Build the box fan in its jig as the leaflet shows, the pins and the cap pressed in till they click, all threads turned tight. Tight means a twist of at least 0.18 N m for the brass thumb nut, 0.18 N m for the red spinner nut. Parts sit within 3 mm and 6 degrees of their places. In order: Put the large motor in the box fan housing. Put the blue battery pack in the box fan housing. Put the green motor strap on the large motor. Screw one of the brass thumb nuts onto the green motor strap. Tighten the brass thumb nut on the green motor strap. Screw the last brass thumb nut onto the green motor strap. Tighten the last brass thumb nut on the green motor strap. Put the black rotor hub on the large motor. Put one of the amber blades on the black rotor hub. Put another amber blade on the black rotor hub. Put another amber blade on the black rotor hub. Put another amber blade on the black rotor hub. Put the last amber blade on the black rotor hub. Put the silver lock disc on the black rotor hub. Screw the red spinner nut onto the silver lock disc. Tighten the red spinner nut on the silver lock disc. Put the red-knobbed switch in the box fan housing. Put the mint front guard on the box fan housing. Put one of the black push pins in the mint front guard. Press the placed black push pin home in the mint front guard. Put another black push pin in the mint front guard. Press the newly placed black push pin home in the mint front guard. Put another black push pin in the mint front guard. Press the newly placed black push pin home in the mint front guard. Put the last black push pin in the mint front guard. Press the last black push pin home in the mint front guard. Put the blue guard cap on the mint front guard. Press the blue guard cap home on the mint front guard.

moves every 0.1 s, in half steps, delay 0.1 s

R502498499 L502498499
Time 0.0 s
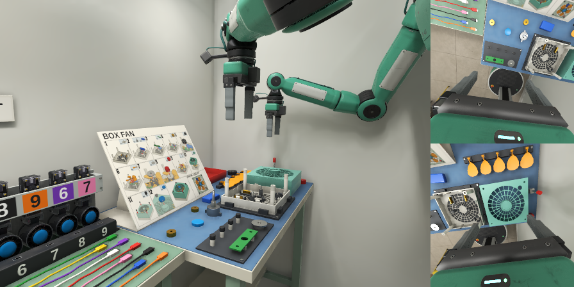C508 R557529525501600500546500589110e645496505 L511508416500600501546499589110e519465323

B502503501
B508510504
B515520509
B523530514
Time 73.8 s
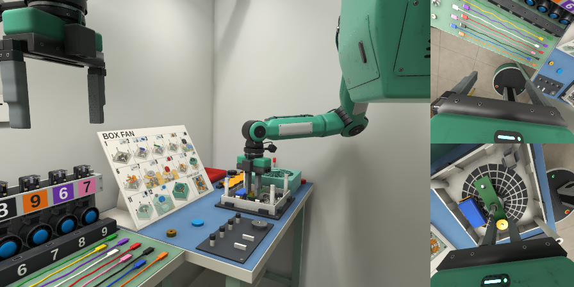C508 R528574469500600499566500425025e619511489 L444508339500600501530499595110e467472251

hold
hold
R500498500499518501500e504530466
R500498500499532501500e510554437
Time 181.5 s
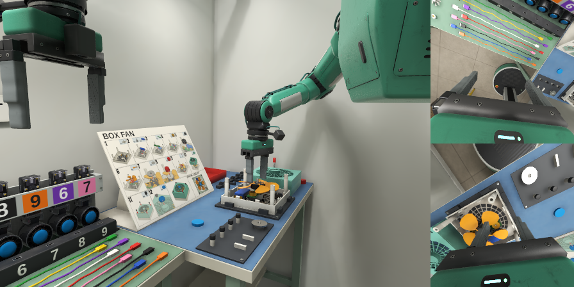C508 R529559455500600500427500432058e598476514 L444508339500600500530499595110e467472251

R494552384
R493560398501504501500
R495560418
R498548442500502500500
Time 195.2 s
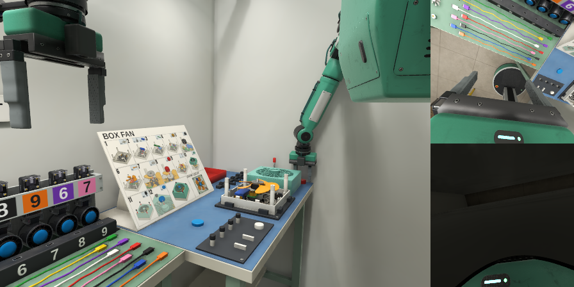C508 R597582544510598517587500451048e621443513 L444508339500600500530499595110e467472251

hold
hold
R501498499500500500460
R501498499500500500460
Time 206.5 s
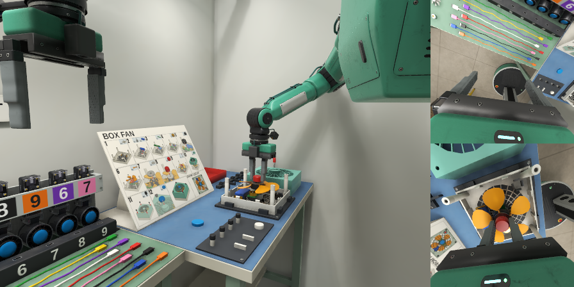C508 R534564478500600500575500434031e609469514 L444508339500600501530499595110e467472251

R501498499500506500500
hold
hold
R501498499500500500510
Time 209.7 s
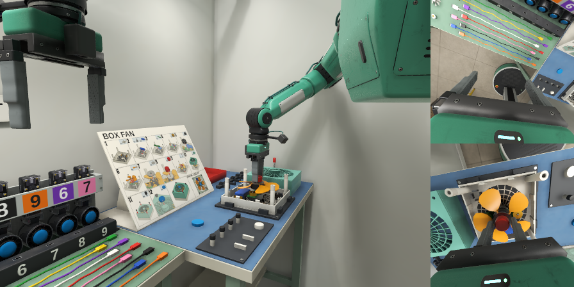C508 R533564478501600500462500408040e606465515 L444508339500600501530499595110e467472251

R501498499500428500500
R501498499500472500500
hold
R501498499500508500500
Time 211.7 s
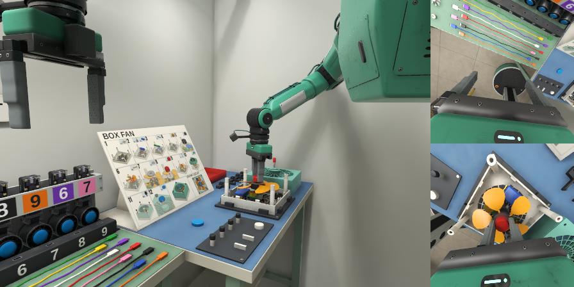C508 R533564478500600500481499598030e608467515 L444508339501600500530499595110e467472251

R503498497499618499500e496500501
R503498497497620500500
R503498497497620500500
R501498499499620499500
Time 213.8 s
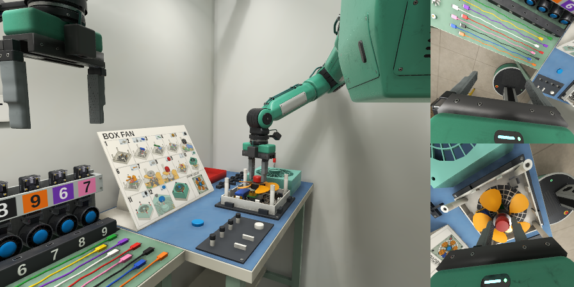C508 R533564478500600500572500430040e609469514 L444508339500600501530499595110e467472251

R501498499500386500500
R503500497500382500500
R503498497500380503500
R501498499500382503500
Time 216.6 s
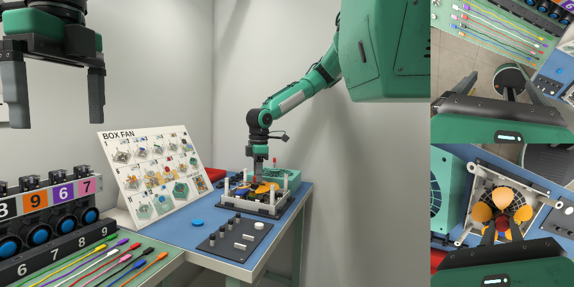C508 R534564478501600500503500400031e606465515 L444508339500600501530499595110e467472251

R501498499500546500500
R501498499500590500500
R501498499500614500500
R501498499500620500500e496498501
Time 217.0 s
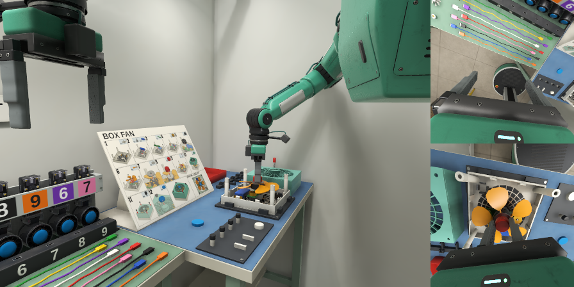C508 R534564478500600500472500404031e606465515 L444508339500600501530499595110e467472251

R501498499500620500500
R501498499500618500500
R501498499500620500500
R501498499499620499500
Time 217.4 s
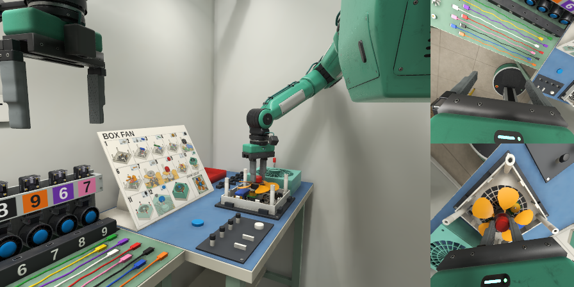C508 R534564478500600500409500458031e606465515 L444508339500600501530499595110e467472251

R501498499499620499500
R501498499499620499500
R501498499500620497500
R501498499500620497500
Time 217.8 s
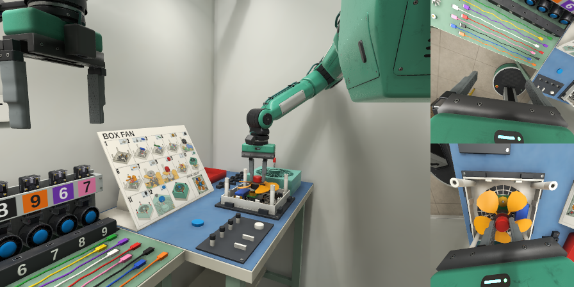C508 R533564478500600500409500540031e607466515 L444508339500600501530499595110e467472251

R501498499499618499500
R503498497499620499500
R503498497499618499500
R503498497499620499500
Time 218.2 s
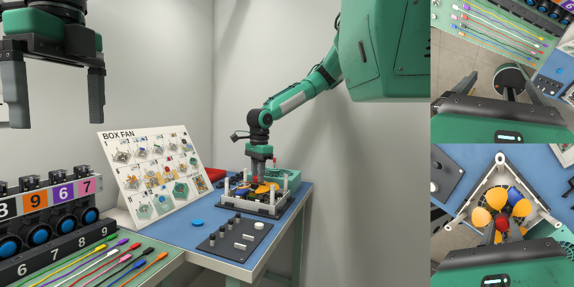C508 R533564478500600500470500595031e607467515 L444508339500600501530499595110e467472251

R503498497499620499500
R503498497499620499500
R503498497497618500500
R503498497497620500500
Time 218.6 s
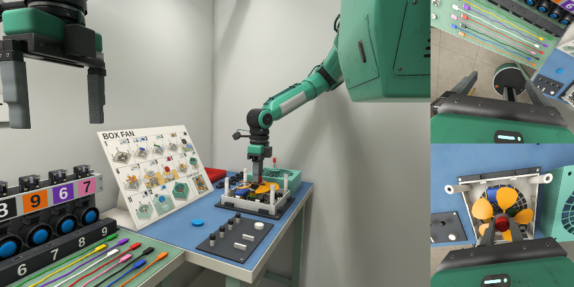C508 R533564478500600501552500585031e608468514 L444508339500600501530499595110e467472251

R500498497499620499500e496502501
R500498497500618500500
R501498499500620500500
R501498499500620500500
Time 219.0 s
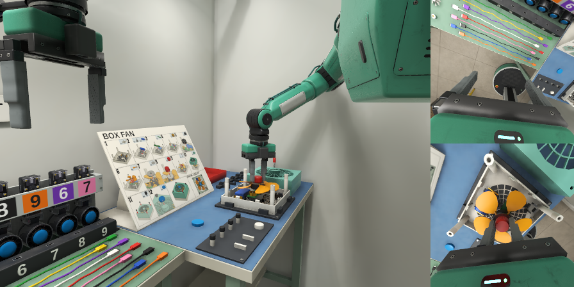C508 R533564478500600500598500517031e608468514 L444508339500600500530499595110e467472251

R501498499500620500500
R501498499500610500500
R501498499500572500500
hold
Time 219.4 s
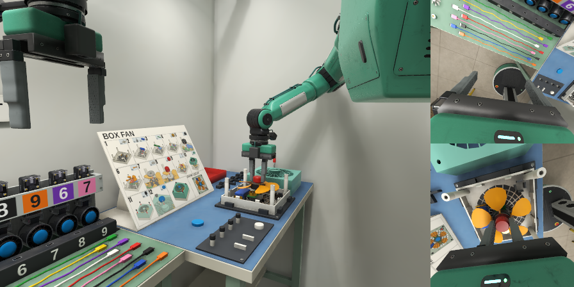C508 R534564478500600500579500439031e609469514 L444508339500600501530499595110e467472251

R501498499500506500500
hold
hold
R501498499500500500510
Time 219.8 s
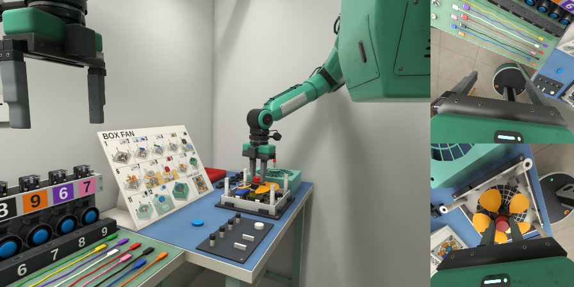C508 R534564478500600500570500429031e609469514 L444508339500600501530499595110e467472251

R501498499500500500509
R501498499500492500500
R501498499500452500500
R501498499500408500500
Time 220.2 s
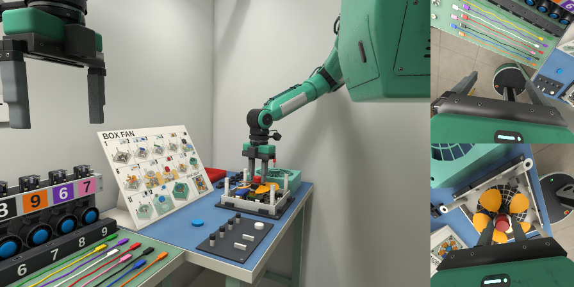C508 R533564478500600500572500430040e609469514 L444508339500600501530499595110e467472251

R501498499500386500500
R501498499501382501500
R501498499501382501500
R503498497500382500500
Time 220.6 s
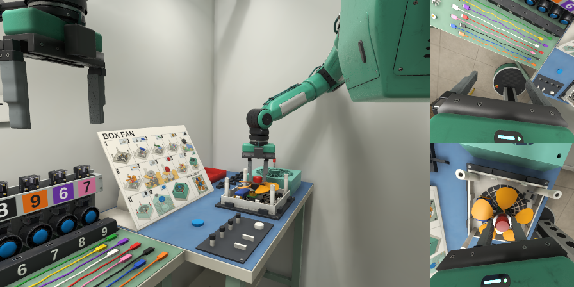C508 R533564478500600500600500496040e609469514 L444508339500600501530499595110e467472251

R500498497500380500500
R500498497500380500500
R501498499500380500500
R501498499500382500500
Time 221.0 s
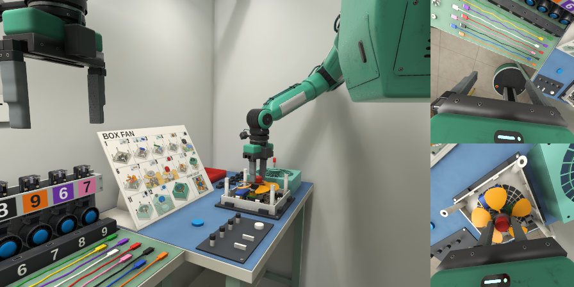C508 R533564478500600500569500572040e608468514 L444508339500600501530499595110e467472251

R501498499499382501500
R501498499499382501500
R501498499501382501500
R501498499501380501500
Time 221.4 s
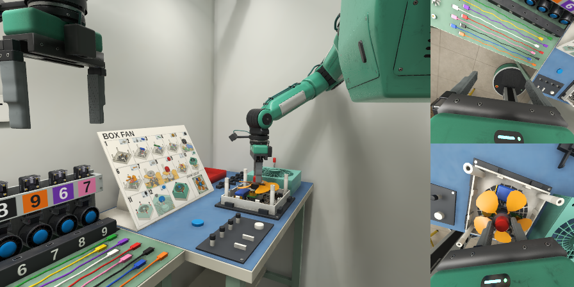C508 R533564478500600499492501600040e608467515 L444508339500600501530499595110e467472251

R501498499501380501500
R501498499500380500500
R501498499500382500500
R501498499501382501500
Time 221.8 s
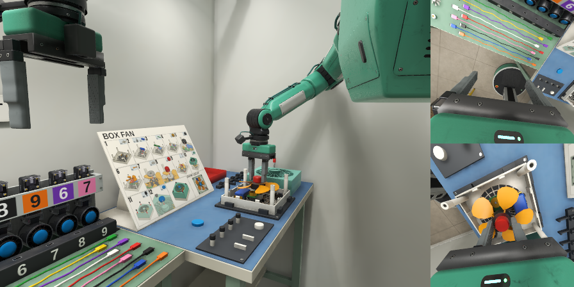C508 R533564478500600500419500559040e607467515 L444508339500600501530499595110e467472251

R503498497501380501500
R503498497500380500500e491496502
R501498499500380500500
R500498500501382501500
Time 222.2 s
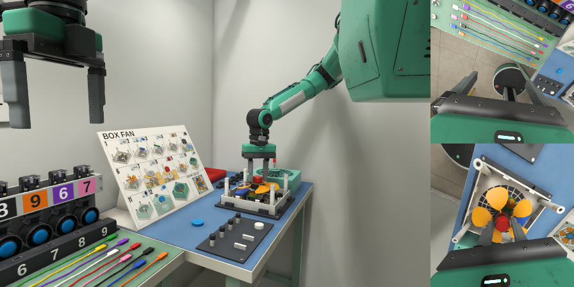C508 R534564478501600500403501478040e606466515 L444508339500600501530499595110e467472251

R501498499500382503500
R501498499499382501500
R501498499500380500500
R501498499501388501460
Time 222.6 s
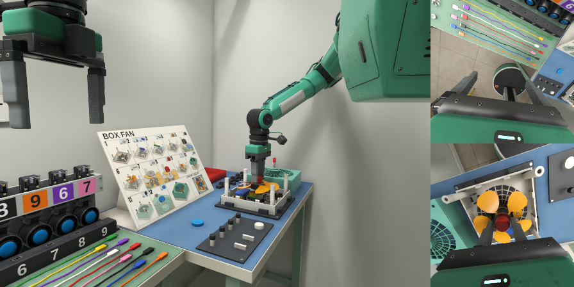C508 R534564478500600500452500412040e606465515 L444508339500600501530499595110e467472251

R501498499500428500500
R501498499500472500500
hold
R501498499500508500500
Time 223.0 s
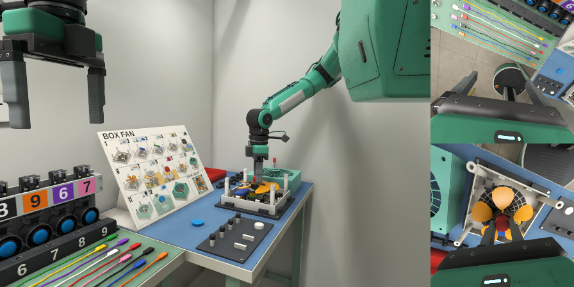C508 R534564478500600500504500400031e606465515 L444508339500600501530499595110e467472251

R501498499500548500500
R501498499500592500500
R501498499500614500500
R501498499500618500500
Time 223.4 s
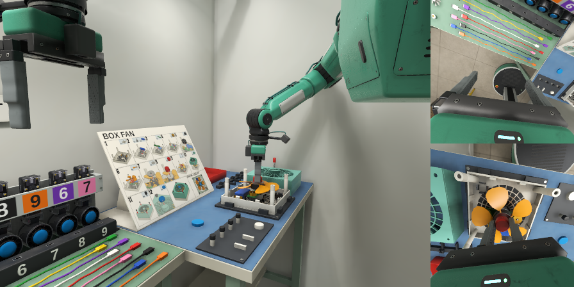C508 R533564478500600500471500404031e606465515 L444508339500600501530499595110e467472251

R501498499500618500500
R501498499500620500500
R501498499499620499500
R501498499499620499500e494502500
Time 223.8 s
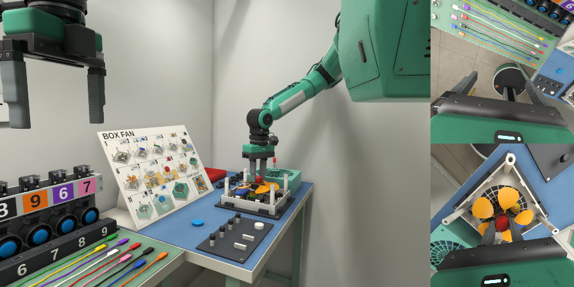C508 R533564478500600500410500457031e607466515 L444508339500600501530499595110e467472251

R501498499499620499500
R501498499500620497500
R501498499500618497500
R501498499499620499500
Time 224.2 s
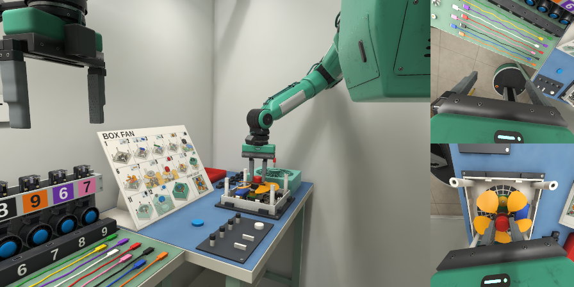C508 R533564478500600500408500540031e607466515 L444508339500600501530499595110e467472251

R503498497499620499500
R503498497499620499500
R503498497499620499500
R501498499499618499500
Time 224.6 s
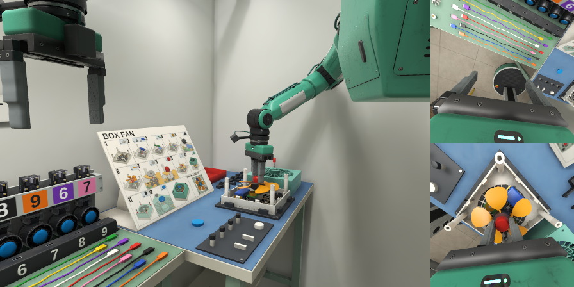C508 R533565478500600500470500595031e607467515 L444508339500600501530499595110e467472251

R501498499499620499500
R501498499499620499500
R501498499500620500500
R501498499500618500500
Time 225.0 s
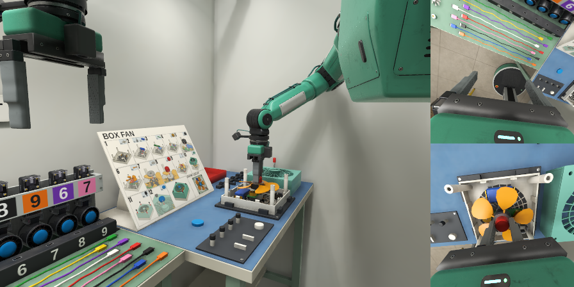C508 R533565478500600500552500585031e608468514 L444508339500600501530499595110e467472251

R501498499500620500500e497502500
R501498499500620500500
R501498499500620500500
R501500499500620500500
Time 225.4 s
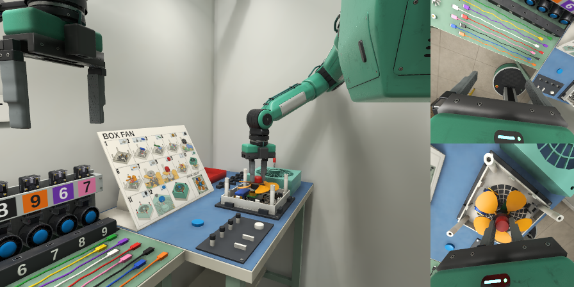C508 R533565478500600500599500517031e608468514 L444508339500600501530499595110e467472251

R501500499500618500500
R501500499500610500500
R501498499500572500500
R501498499500530500500
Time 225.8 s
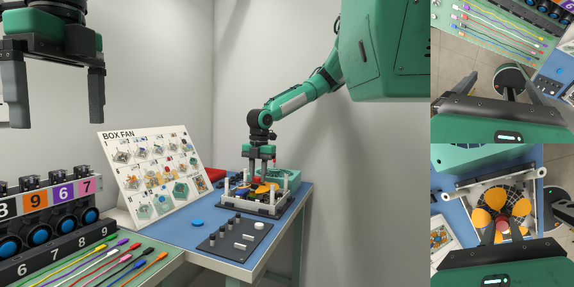C508 R533565478500600500579500439031e609470514 L444508339500600501530499595110e467472251

hold
hold
R501498499500500500510
hold
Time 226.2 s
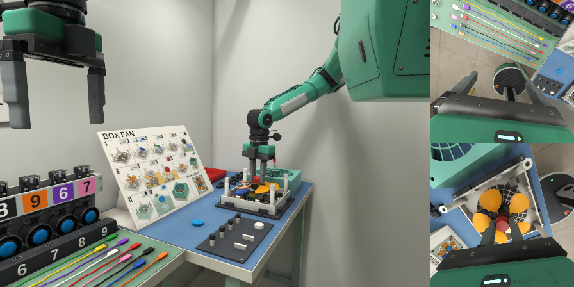C508 R533565478500600500570501429031e609470514 L444508339500600501530499595110e467472251

hold
hold
R503498497500492500500
R503498497500452500500
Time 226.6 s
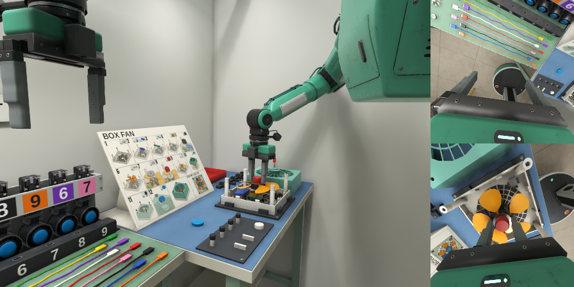C508 R533565478500600500570500429041e609470514 L444508339500600501530499595110e467472251

R501498499500408500500
R501498499500386500500
R501500499500382500500
R501498499500380500500
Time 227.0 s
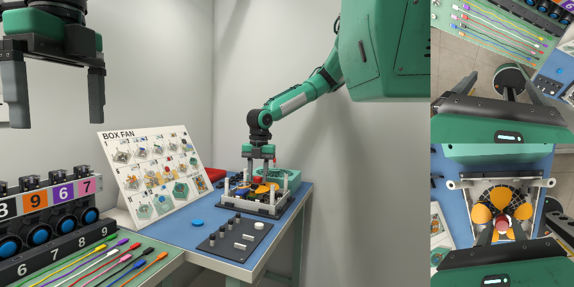C508 R534565478500600500597500475041e609469514 L444508339500600501530499595110e467472251

R501498499499380501500
R501498499499382501500
R501498499501382501500
R500498497501380501500
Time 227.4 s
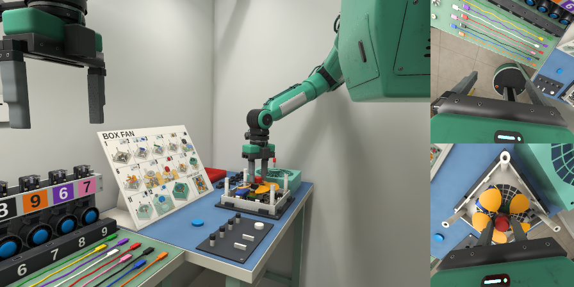C508 R534565478500600499583500556041e609468514 L444508339500600501530499595110e467472251

R500498497501380501500
R501498499500380500500
R501498499500380500500
R501498499500382500500
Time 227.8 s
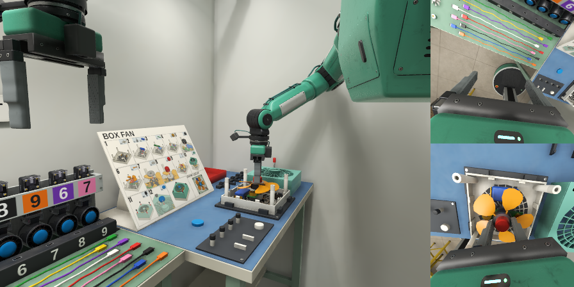C508 R533565478500600500512500599041e608468514 L444508339500600501530499595110e467472251

R503500497501382501500
R501498499501382501500e491496502
R501498499500380500500
R501498499500380500500
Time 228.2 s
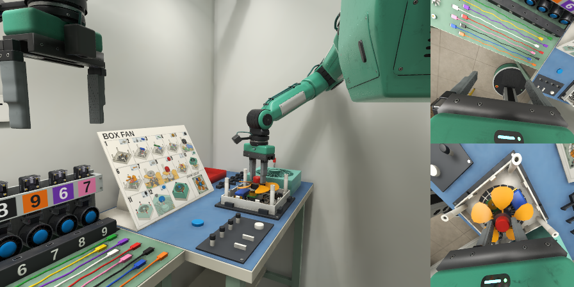C508 R534565478500600500434500575041e607467515 L444508339500600500530499595110e467472251

R501498499500382500500
R501498499501382501500
R501498499500380503500
R501498499499380501500
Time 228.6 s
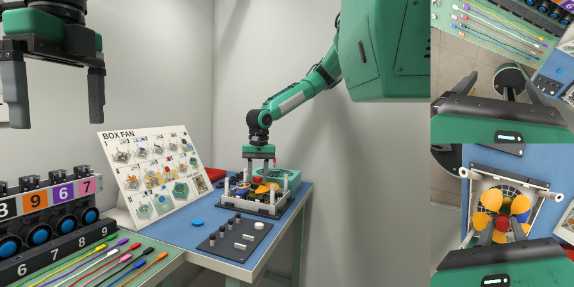C508 R533565478500600500400500500041e606466515 L444508339500600501530499595110e467472251

R501498499500382500500
R501498499501382501500
R501498499501380501500
R501498499500380500500
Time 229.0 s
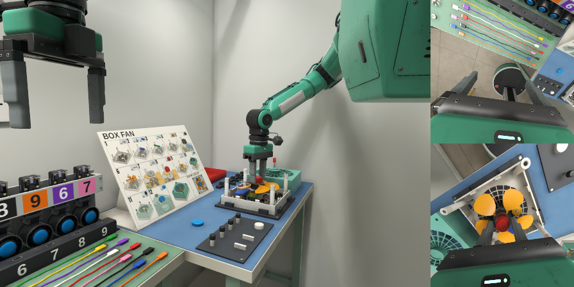C508 R533565478500600500434500425041e606466515 L444508339500600501530499595110e467472251

R501498499500388500460
R501498499500430500500
R501498499500472500500
hold
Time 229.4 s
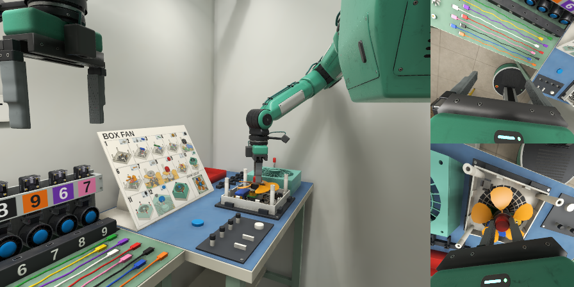C508 R533565478500600500501500400031e606465515 L444508339500600501530499595110e467472251

R501498499500508500500
R501498499500546500500
R501498499500588500500
R501498499500610500500
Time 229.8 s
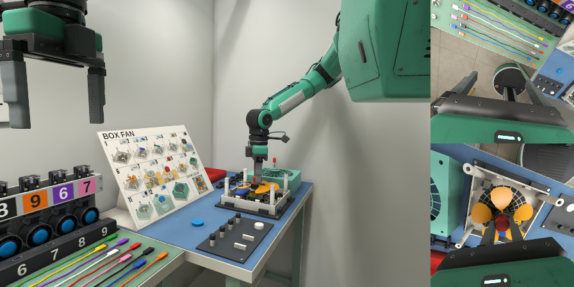C508 R533565478501600500491500400031e606465515 L444508339500600501530499595110e467472251

R501498499500616500500e496498501
R501498499500616500500
R501498499500616500500
R501498499500616500500
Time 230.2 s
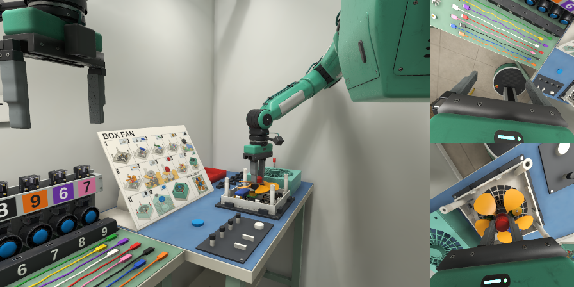C508 R533565478500600500422500438031e606465515 L444508339500600501530499595110e467472251

R501498499500616500500
R501498499500616500500
R501498499499614499500
R503498497499616499500
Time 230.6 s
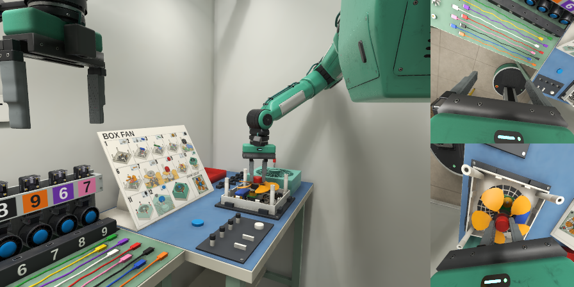C508 R533565478500600500401500515031e606466515 L444508339500600501530499595110e467472251

R503498497499616499500
R503498497500616497500
R503498497499616499500
R503498497499616499500
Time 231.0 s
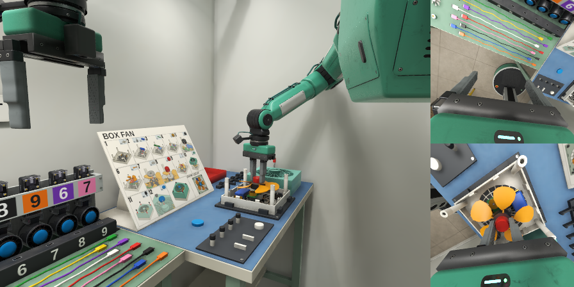C508 R533565478500600500444500583031e607467515 L444508339500600501530499595110e467472251

R501498499499616499500
R500498497499616499500
R500498497499616499500
R501498499499616499500
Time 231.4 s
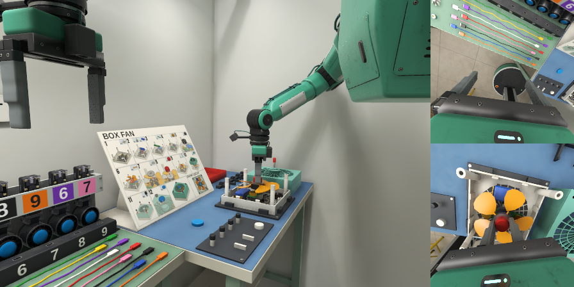C508 R534565478500600500523500597031e608468514 L444508339500600501530499595110e467472251

R501498499499616501500
R501498499499616501500
R501498499500616500500e497502500
R501498499500618500500
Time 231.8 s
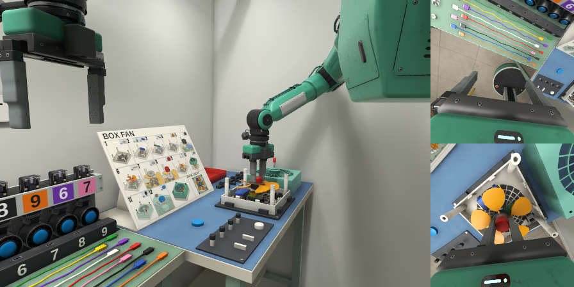C508 R533565478500600500587500549030e609469514 L444508339500600501530499595110e467472251

R501498499500620500500
R503500497500620500500
R501500499500612500500
R501500499500574500500
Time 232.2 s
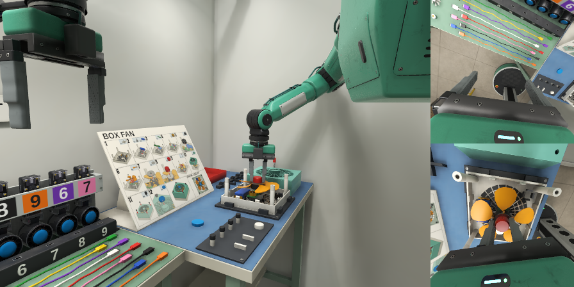C508 R533565478500600500595500470031e609469514 L444508339500600501530499595110e467472251

R501498499
hold
R501498499500502500500
R501498499500504500500
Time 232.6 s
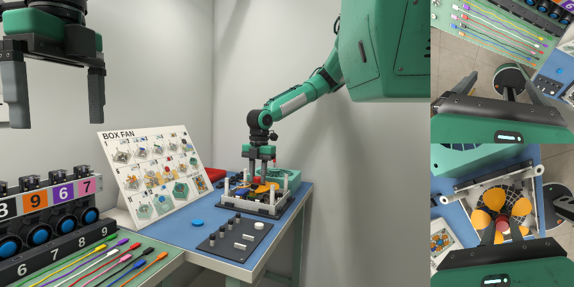C508 R534565478500600500581500442031e609470514 L444508339500600500530499595110e467472251

R501498499500518500500
R501498499500532500500
R501498499500526500500
R501498499500512500500
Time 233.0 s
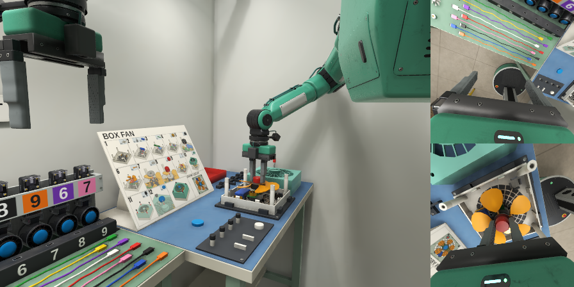C508 R534565478500600500572500431031e609470514 L444508339500600501530499595110e467472251

hold
hold
R501498499500502500511
hold
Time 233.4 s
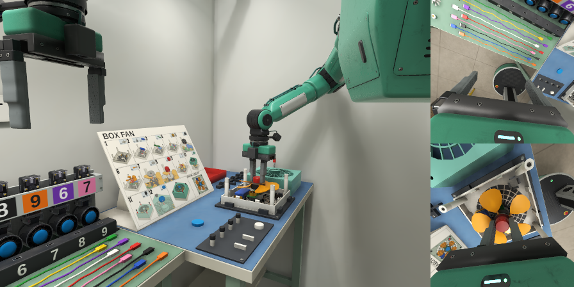C508 R534565478500600500571500430030e609470514 L444508339500600501530499595110e467472251

hold
R501498499500502500500
hold
R501490499
